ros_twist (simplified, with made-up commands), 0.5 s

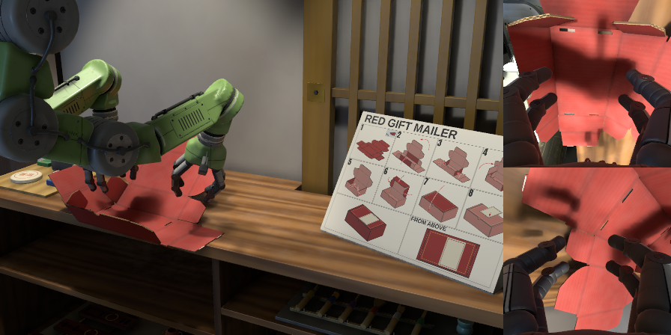R 521 -179 98, 12 41 -90, -53 80 29, 50, tips 19 -33 147, 18 33 147, -18 33 146, -18 -33 146. L 485 39 101, 2 -2 -100, 100 -2 2, 89, tips 18 54 147, 18 -50 147, -18 -48 147, -18 51 147. Base. Camera -553 -930 572, 83 46 -31, 48 -88 -2

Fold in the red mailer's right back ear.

right_twist: {linear: {x: 0.026, y: -0.055, z: -0.025}, angular: {x: 0.19, y: -0.14, z: 0.29}}
right_gripper: {position: 0.050}
right_thumb: {thumb_x: 0.000, thumb_y: 0.000, thumb_z: 0.000}
right_index: {index_x: 0.000, index_y: 0.000, index_z: 0.000}
right_middle: {middle_x: 0.000, middle_y: 0.000, middle_z: 0.000}
right_ring: {ring_x: 0.000, ring_y: 0.000, ring_z: 0.000}
left_twist: {linear: {x: -0.001, y: -0.010, z: -0.104}, angular: {x: 0.01, y: -0.02, z: -0.06}}
left_gripper: {position: 0.072}
left_thumb: {thumb_x: 0.000, thumb_y: -0.012, thumb_z: 0.000}
left_index: {index_x: 0.000, index_y: 0.015, index_z: -0.008}
left_middle: {middle_x: 0.000, middle_y: 0.016, middle_z: -0.015}
left_ring: {ring_x: 0.000, ring_y: -0.015, ring_z: -0.005}
cmd_vel: {linear: {x: 0.000, y: 0.000}, angular: {z: 0.000}}
